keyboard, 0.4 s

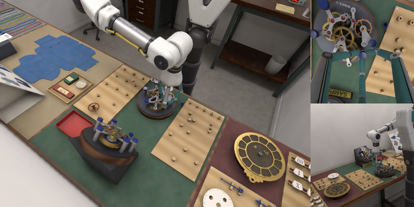R 98 609 474, 0 100 -1, 69 -1 -73, 14, tips 0 -13 199, 12 8 199, -12 7 199. Camera 1547, 6 79 61, 100 -8 0

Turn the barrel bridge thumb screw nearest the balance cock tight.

> d1 r1 e38 x3 thumb 0 2 -1 index -4 -2 -2 middle 3 -2 -2
